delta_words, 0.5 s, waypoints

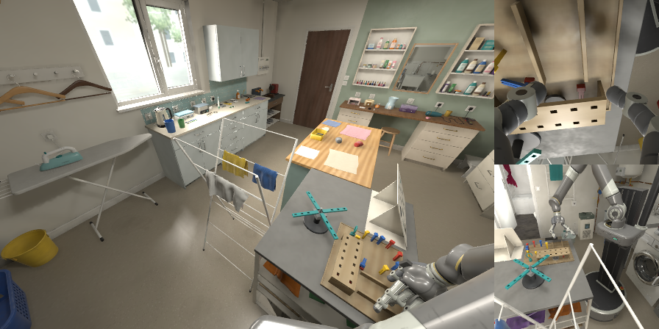R 543 743 235, -22 97 13, -71 -7 -70, 71, tips 0 -48 176, 30 122 160, 0 46 178, -30 125 157. Base. Camera 1739, 0 58 81, 100 0 0

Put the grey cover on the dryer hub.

R left 12 up 11 away 31 tipnear 15 cw 33 tipleft 20 open 6t500497500i500503497m500503500r500499500 B499500500
